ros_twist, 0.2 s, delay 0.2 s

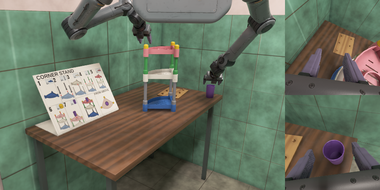R 662 -298 834, 78 -6 -62, -8 -100 0, 86. L 527 147 1114, 73 -19 -66, -25 -97 0, 50. Base. Camera -915 75 1245, 95 6 -31, 6 -100 1

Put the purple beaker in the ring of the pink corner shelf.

right_twist: {linear: {x: 0.000, y: 0.000, z: 0.000}, angular: {x: 0.00, y: 0.00, z: 0.00}}
right_gripper: {position: 0.086}
left_twist: {linear: {x: -0.088, y: 0.206, z: -0.099}, angular: {x: 0.04, y: 0.05, z: 0.54}}
left_gripper: {position: 0.050}
cmd_vel: {linear: {x: 0.000, y: 0.000}, angular: {z: 0.00}}
